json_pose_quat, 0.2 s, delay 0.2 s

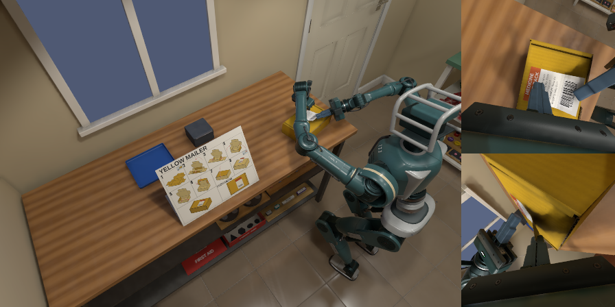R 481 -23 963, 55 74 -38, -57 0 -82, 0. L 563 -11 963, 1 -37 -93, -100 -2 0, 0. Base. Camera -57 1032 2095, 47 -39 -79, -68 -73 -5
{"right": {"position": [0.481, -0.023, 0.963], "rotation": [0.554, -0.706, 0.439, -0.048], "gripper": 0.000}, "left": {"position": [0.563, -0.011, 0.963], "rotation": [0.129, 0.702, -0.688, 0.134], "gripper": 0.000}, "base": [0.000, 0.000, 0.000]}

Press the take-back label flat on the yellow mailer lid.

{"right": {"position": [0.480, -0.023, 0.959], "rotation": [0.553, -0.707, 0.438, -0.049]}, "left": {"position": [0.564, -0.017, 0.944], "rotation": [0.128, 0.702, -0.688, 0.136]}}
